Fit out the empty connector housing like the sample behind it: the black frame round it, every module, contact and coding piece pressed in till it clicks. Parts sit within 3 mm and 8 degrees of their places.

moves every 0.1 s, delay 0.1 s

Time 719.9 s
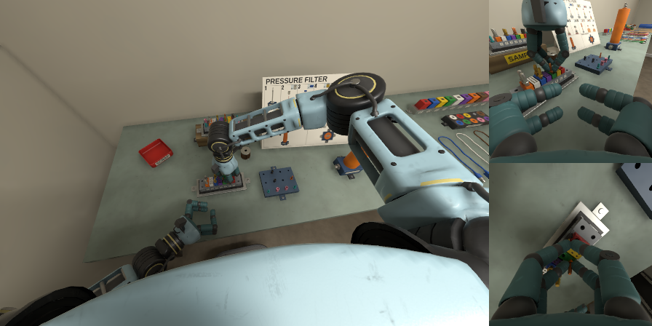C558 R479640321499600500578501438000t519494630i519507631m481508630r481491631e550555317 L469638290563521575576500436020t519518609i519482609m481482609r481518609e388591200 E489558

hold
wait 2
R502503500
R502499500r500506498
R501498500t500499500i500499499m500497499r500503499
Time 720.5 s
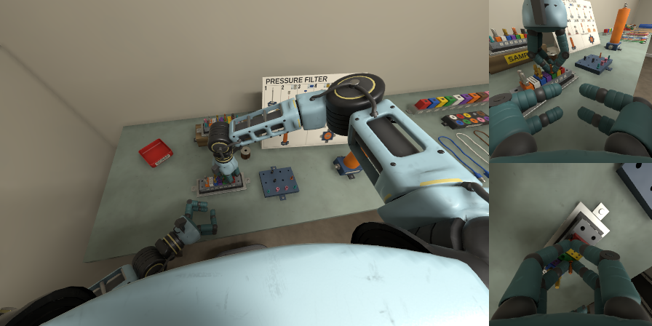C558 R479641321499600500578501438000t519494630i519507631m481509631r481491631e550556317 L469638290563521575576500436020t519518609i519482609m481482609r481518609e388591200 E489558

Rt500495501i500504500m500502500r500499500
R501499499t500492501i500507501m500505500r500495500
Ri500507501m500505500r500495500
Rm500505500r500495500
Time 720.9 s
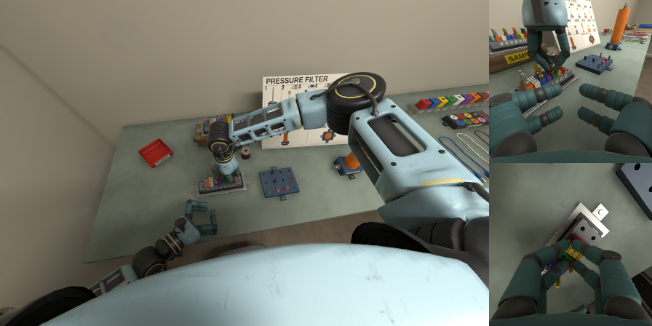C558 R479640320500600500578500438007t519488631i519511631m481512631r481488631e550555316 L469638290563522575576500436020t519518609i519482609m481482609r481518609e388590199 E489558

Rm500502500r500498500
hold
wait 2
R501486499t500501500i500499500m500499500r500501500
R502472499
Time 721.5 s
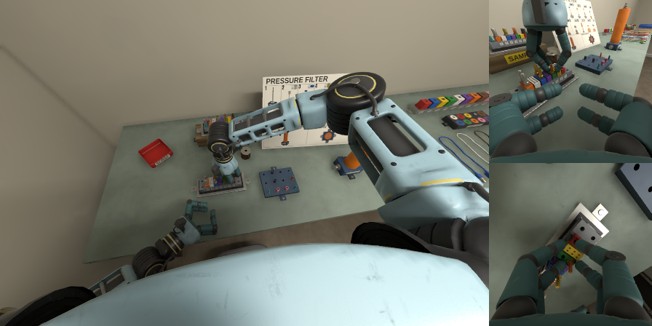C558 R479640320500600500578500438013t519486631i519515631m481515631r481485631e550555316 L469638289563522575576500436020t519518609i519482609m481482609r481518609e388590199 E489558

R508455500500499500500
R518448501500498500500
R537458503500496500500
R556475505500493500500
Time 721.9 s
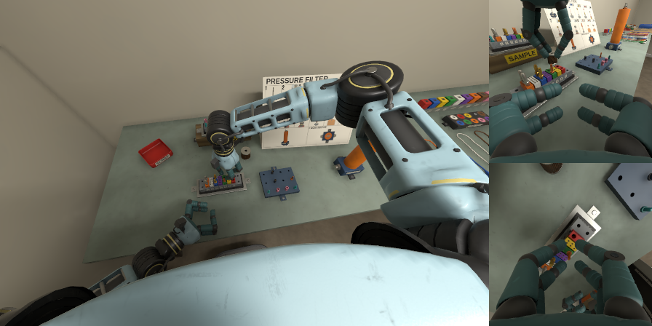C558 R481629321499600500579501438011t519487631i519514631m481514631r481486631e554549316 L469638289563522575576500436020t519518609i519482609m481482609r481518609e388590199 E489558

R569490506500490500500
R575497507499488499500e567493482
R577499507499487499500e566495476
R577500507499487499500e566497470
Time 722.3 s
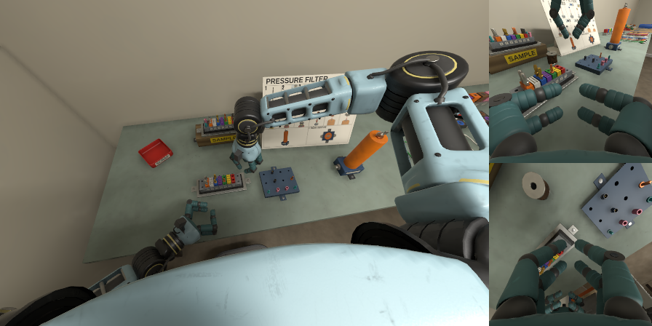C558 R503623323499600501585501447011t519487631i519514631m481514631r481486631e578544311 L469638289563522575576500435020t519518609i519482609m481482609r481518609e388590199 E489558

R577503506500487499500e563501465
R576507506500487499500e559505461
R574517506500488499500e550509461
R569527505499490499500
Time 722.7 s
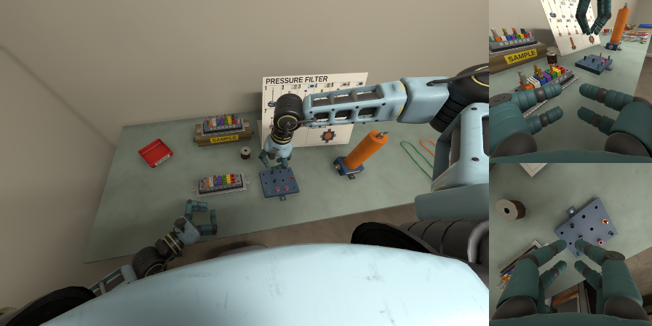C558 R527624326499600501592501460011t519487631i519514631m481514631r481486631e598545300 L469638290563522575576500436020t519518609i519482609m481482609r481518609e388590199 E489558

R555537503499493499500
R539541502500495499500
R523538501
R512530500
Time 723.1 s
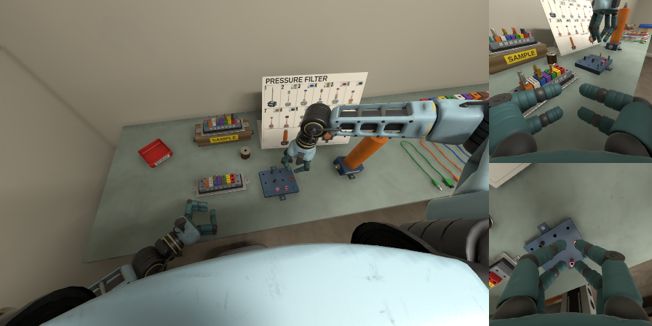C558 R542633328499600500594501467011t519487631i519514631m481514631r481486631e604549294 L469638290563522575576500436020t519518609i519482609m481482609r481518609e388590199 E489558

R505519499
hold
hold
hold
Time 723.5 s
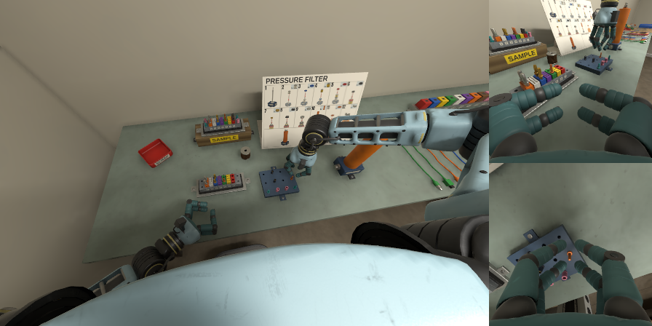C558 R546641328500600500595500468011t519487631i519514631m481514631r481486631e605551294 L469638290563522575576500436020t519518609i519482609m481482609r481518609e388590199 E489558

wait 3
R499499499
hold
R499499499
hold
hold
R499505499
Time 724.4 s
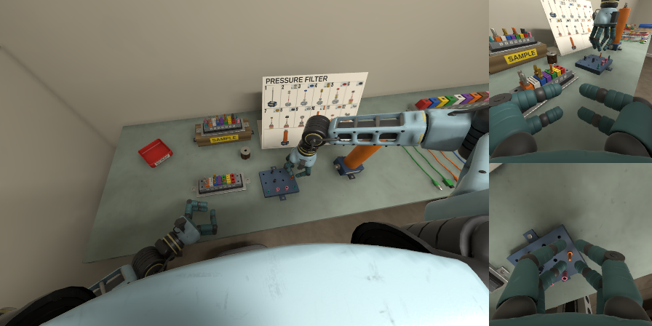C558 R545641328500600500595500468011t519487631i519514631m481514631r481486631e604551294 L469638290563522575576500436020t519518609i519482609m481482609r481518609e388590199 E489558

R499511500
R499515500
R500516500
R500513499
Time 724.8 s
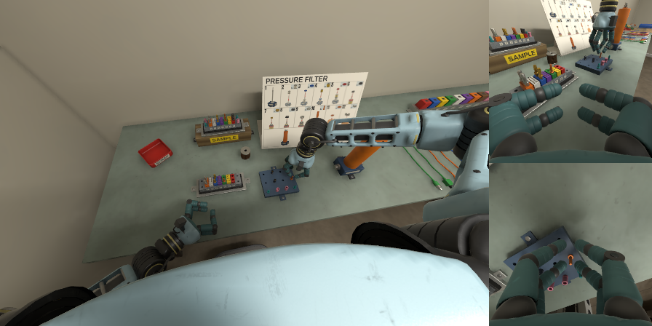C558 R545645328500600500595500468011t519487631i519514631m481514631r481486631e603553295 L469638290563522575576500436020t519518609i519482609m481482609r481518609e388590199 E489558

R500510499
R500506499
R500503499t500506500i500494500m500495500r500505500
hold
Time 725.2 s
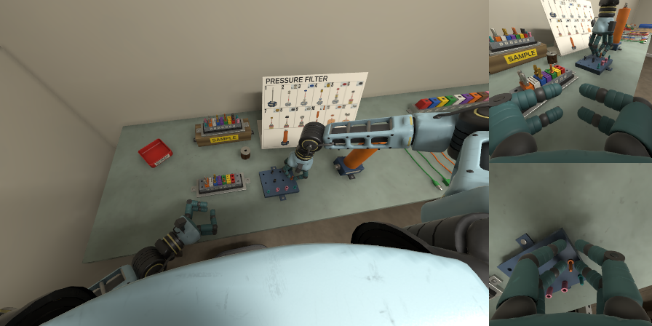C558 R545648328500600500595500468009t519488632i519513631m481513631r481487631e602554296 L469638290563522575576500436020t519518609i519482609m481482609r481518609e388590199 E489558

Rt500506500i500494500m500495500r500505500
R500500499t500505500i500494500m500495500r500505500
Rt500502499i500497499m500497499r500503499
Rt500505497i500493496m500492496r500508496
Rt500504497m500493496r500507496
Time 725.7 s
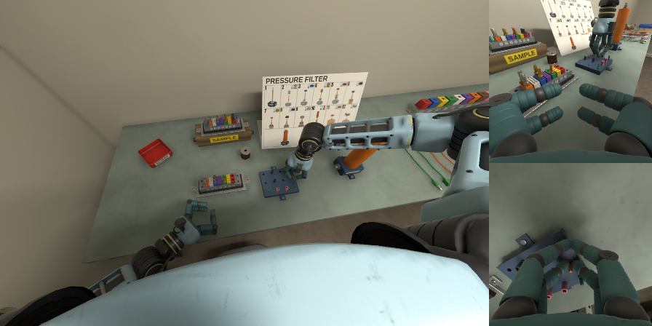C558 R545648328500600500595500468000t519494632i519507632m481509632r481491632e602554296 L469638290563522575576500436020t519518609i519482609m481482609r481518609e388590199 E489558

R500496499t500502499i500496498m500495498r500505498
R500492499t500502499
R500487499
R500483499r500505498
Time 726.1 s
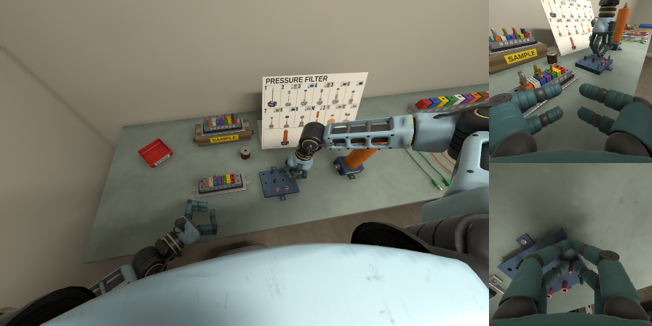C558 R545647328500600500595500468000t519494631i519507631m481509631r481491631e603553295 L469638290563522575576500436020t519518609i519482609m481482609r481518609e388590199 E489558

R500474499e506489496
R496464498
R484453497
R467448494
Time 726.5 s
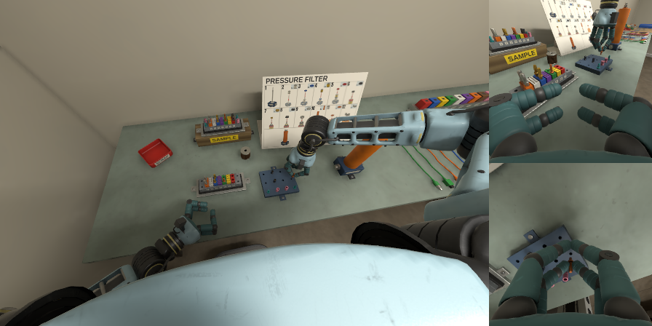C558 R545638328500600500595500468000t519494631i519507631m481509631r481491631e605549293 L469638290563522575576500436020t519518609i519482609m481482609r481518609e388590199 E489558

R448457492
R433470490
R423484488t500502499i500497498e444488543
R419492487
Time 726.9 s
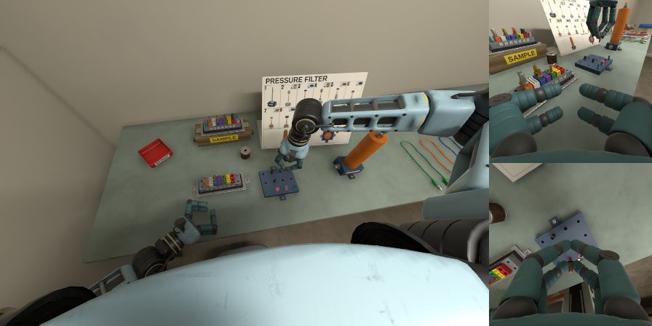C558 R528625326500600501595500468000t519494631i519507631m481509631r481491631e594545303 L469638290563522575577500436020t519518609i519482609m481482609r481518609e388590199 E489558

R418497486
R418499485
R417500485
R419501486
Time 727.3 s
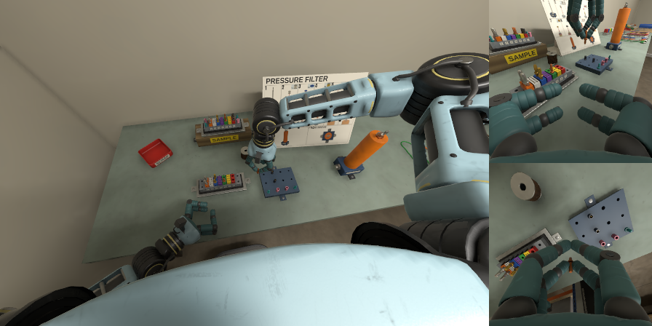C558 R506624322501600500595499468000t519494630i519507630m481509631r481491631e577544312 L469638289563522575577500436020t519518609i519482609m481482609r481518609e388590199 E489558

R427505487
R438510489
R457515492
R475518496
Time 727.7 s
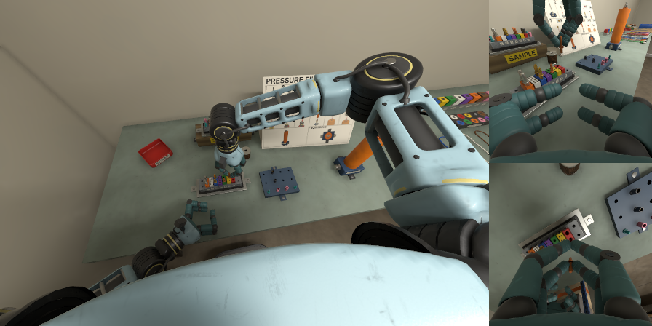C558 R480626318501600500595499468000t519494630i519507630m481509631r481491631e551548316 L469638289563522575577500436020t519518609i519482609m481482609r481518609e389590199 E489558

R489515498
hold
hold
hold
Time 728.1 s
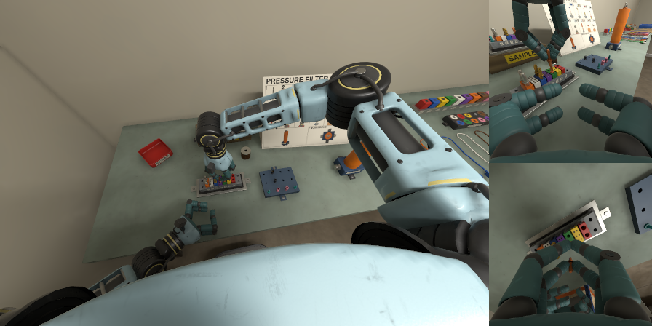C558 R475630317500600500595500468000t519494630i519507630m481509631r481491631e548551316 L469638289563522575576500436020t519518609i519482609m481482609r481518609e388590199 E489558

hold
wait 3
R503499499
hold
hold
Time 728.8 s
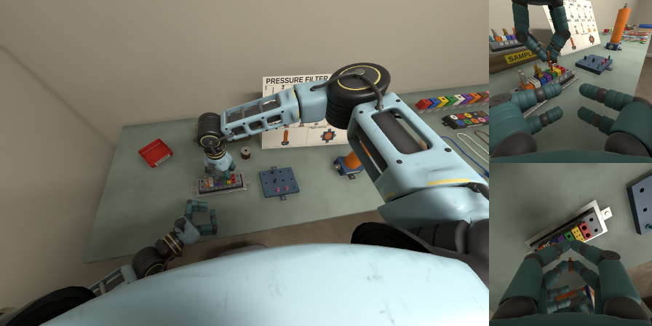C558 R475631317500600500595500468000t519494630i519507630m481509631r481491631e548551316 L469638289563522575576500436020t519518609i519482609m481482609r481518609e388590199 E489558

R501500500
hold
hold
Rt500501499
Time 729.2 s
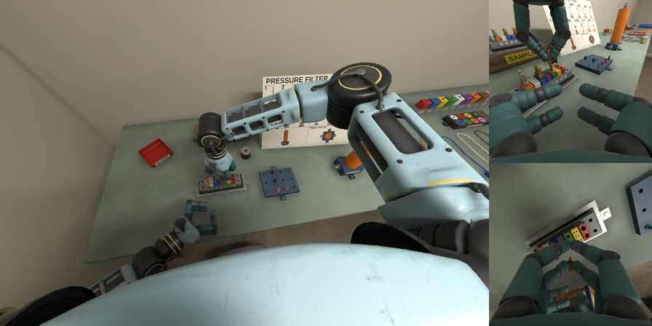C558 R475631317500600500595500468000t519494630i519507630m481509631r481491631e548551316 L469638289563522575576500436020t519518609i519482609m481482609r481518609e388590199 E489558

R501498499
R502493499
R502487502
R504483509e504489500
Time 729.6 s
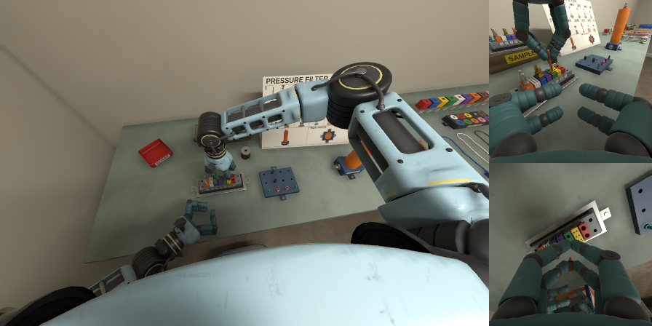C558 R475630317500600500595500468000t519494630i519507630m481509631r481491631e548551316 L469638289563522575576500436020t519518609i519482609m481482609r481518609e388590199 E489558

R506484517
R507497521
R506512519t500503500i500496499
R505522513
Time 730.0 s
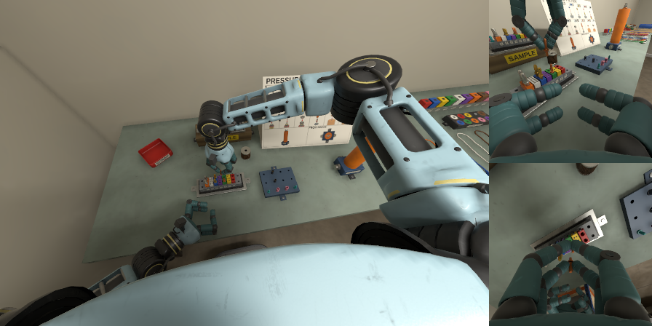C558 R477627323500600500595500468000t519494630i519507630m481509631r481491631e550549316 L469638289563522575576500436020t519518609i519482609m481482609r481518609e388590199 E489558

R503525507
R502521502t500502499
R501516500
R501511499
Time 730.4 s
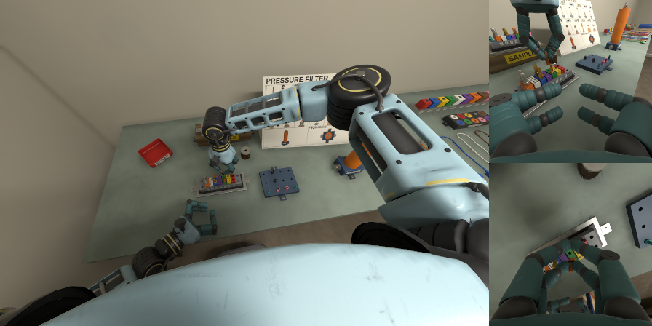C558 R477634325500600500595500468000t519494631i519507631m481509631r481491631e549552316 L469638289563522575576500436020t519518609i519482609m481482609r481518609e388590199 E489558

R501507499
R501504499
hold
Ri500497498
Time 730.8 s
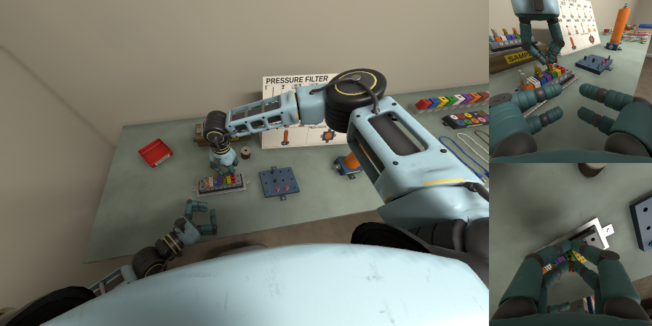C558 R477636325500600500595500468000t519494631i519507631m481509631r481491631e549553316 L469638289563522575576500436020t519518609i519482609m481482609r481518609e388590199 E489558

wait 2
R501500500
hold
R500501499
R500502499
R501503499
R501503499
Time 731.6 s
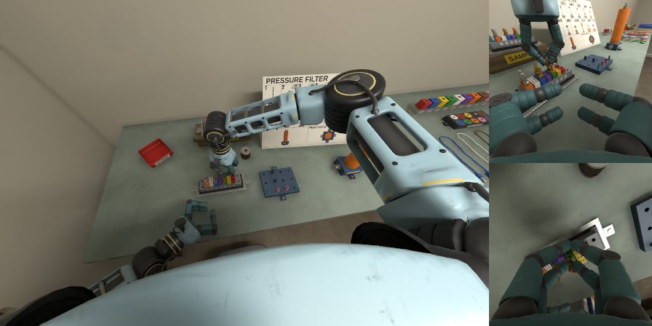C558 R477637325500600500595500468000t519494631i519507630m481509631r481491631e548554316 L469638289563522575576500436020t519518609i519482609m481482609r481518609e388590199 E489558

R501503499
R501504499
hold
hold
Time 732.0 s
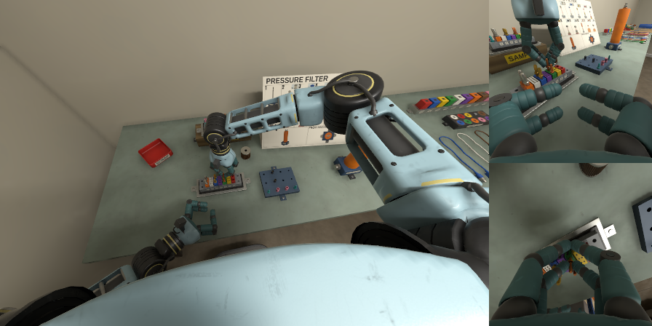C558 R477638325500600500595500468000t519494631i519507630m481509631r481491631e548555316 L469638289563522575576500436020t519518609i519482609m481482609r481518609e388590199 E489558

hold
R502504500
R502506500i500496499
R502509499
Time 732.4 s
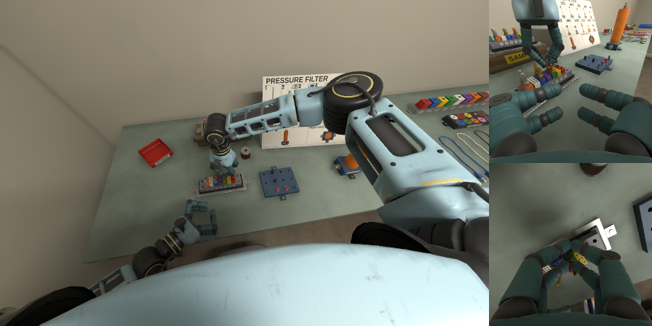C558 R477638326500600500595500468000t519494631i519507630m481509631r481491631e548555316 L469638290563522575576500436020t519518609i519482609m481482609r481518609e388590199 E489558

R501510499
R501510499
R502511499
R502510500
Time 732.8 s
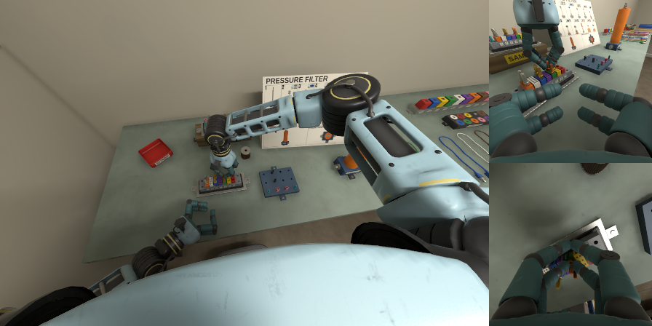C558 R477640326499600500595500468000t519494631i519507631m481509631r481492630e548556317 L469638290563522575576500436020t519518609i519482609m481482609r481518609e388590200 E489558

hold
hold
hold
R502502499
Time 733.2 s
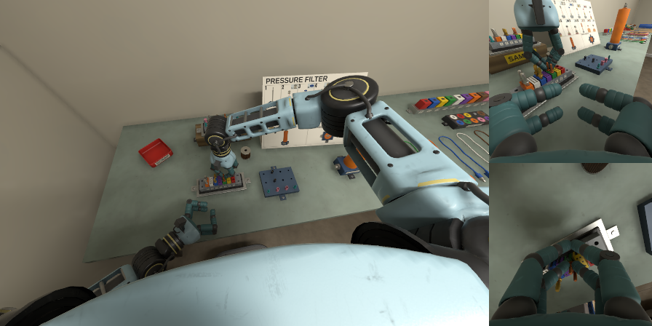C558 R477641326500600499595500468000t519494631i519507631m481509630r481491630e547556317 L469638290563521575576500436020t519518609i519482609m481482609r481518609e388590200 E489558

R502498499t500501499m500496499
Rt500499499i500499499m500498499r500502499
R502498499t500494500i500504500m500502500r500498500
Rt500492500i500508500m500505500r500495500
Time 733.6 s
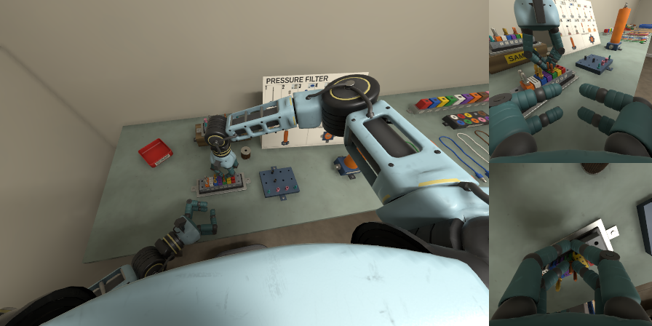C558 R477640325500600500595500468000t519493630i519507630m481510631r481491631e548556316 L469638290563522575576500436020t519518609i519482609m481482609r481518609e388590199 E489558

Rt500493501i500507501r500495501
R501499499r500495501
Rr500498500
hold
hold
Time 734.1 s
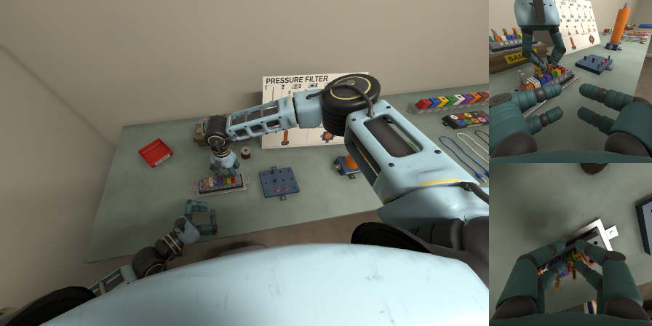C558 R477640325500600500595500468013t519485631i519514631m481514631r481485631e548556316 L469638289563522575576500436020t519518609i519482609m481482609r481518609e388590199 E489558

R501486499t500499500i500501500m500501500r500499500
R503473500
R516464502500501500500m500501500
R532465505500502500500
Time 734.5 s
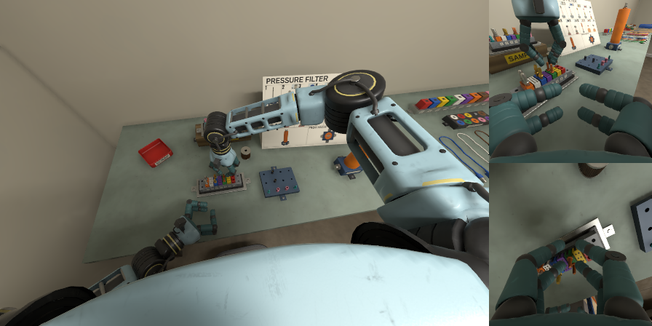C558 R478634326500600500595500468014t519484631i519515631m481515631r481485631e550552316 L469638289563522575576500436020t519518609i519482609m481482609r481518609e388590199 E489558

R552475508500505500500
R566486510500507500500
R575495511499508500500e564491488
R578500511499509500500e566493482
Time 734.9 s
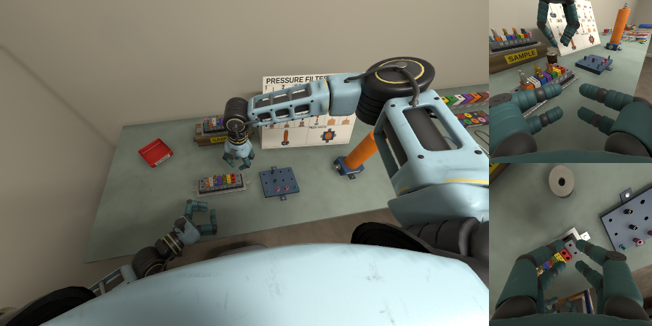C558 R496628329499600501593501462015t519484631i519515631m481515631r481484631e568548315 L469638289563522575576500435020t519518609i519482609m481482609r481518609e388590199 E489558

R577507511499509500500e562496478
R574514510500508499500
R562524508500506499500
R547532506500504499500
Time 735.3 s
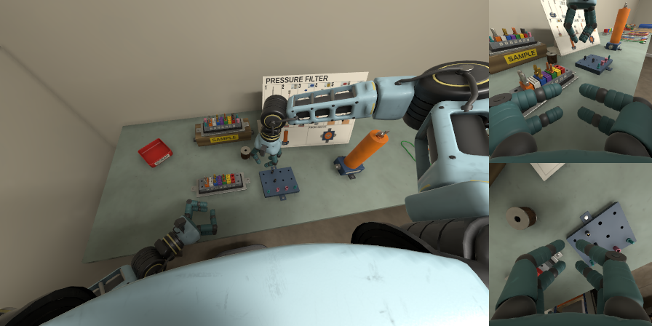C558 R519631333499600500589501454015t519484631i519515631m481515631r481484631e587547308 L469638289563522575576500436020t519518609i519482609m481482609r481518609e388590199 E489558

R529533503
R515528501
R506518500
hold
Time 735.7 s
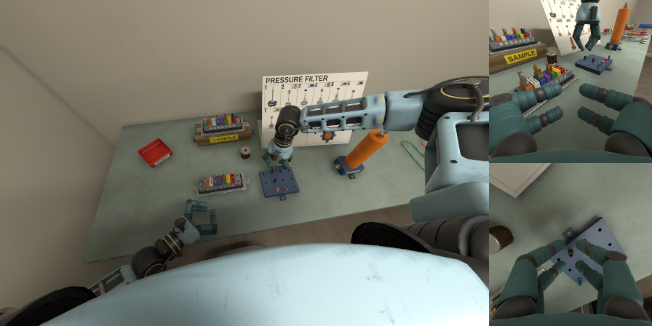C558 R526639334499600500588500452015t519484631i519515631m481515631r481484631e590550306 L469638290563522575576500436020t519518609i519482609m481482609r481518609e388590199 E489558

R501503499
hold
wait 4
R499499499
hold
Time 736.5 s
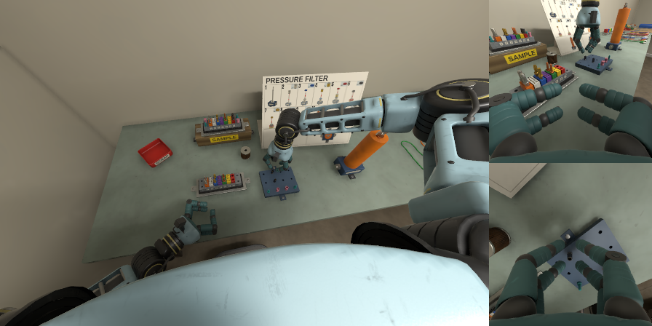C558 R527641334500600500588500452015t519484631i519515631m481515631r481484631e590551306 L469638289563522575576500436020t519518609i519482609m481482609r481518609e388590199 E489558

hold
hold
hold
R500506499
R500511499
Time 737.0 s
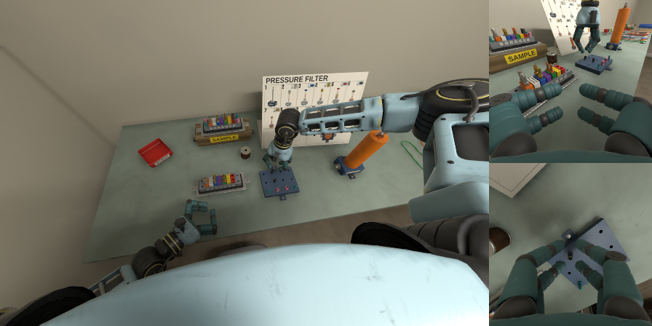C558 R527641334500600500588500452015t519484631i519515631m481515631r481484631e589551306 L469638289563522575576500436020t519518609i519482609m481482609r481518609e388590199 E489558

R500515499
R500515499
R500513499
R500510499
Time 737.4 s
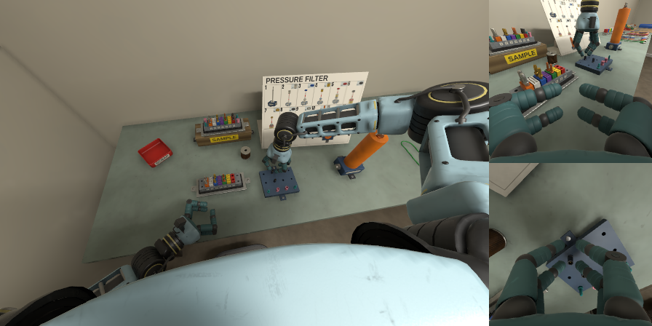C558 R526646334500600500588500452015t519484631i519515631m481515631r481484631e588554307 L469638289563522575576500436020t519518609i519482609m481482609r481518609e388590199 E489558

R500506499
R500503499t500505500i500495500m500495500r500505500
hold
Rt500505500i500495500r500505500
